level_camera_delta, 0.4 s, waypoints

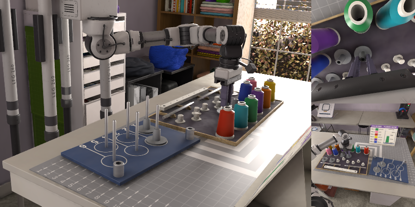R 252 384 1174, 0 100 -1, -59 0 -81, 19. Base. Camera 436, 1 32 95, 100 -4 0

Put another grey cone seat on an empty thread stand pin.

R463448471500500500481 B500500500
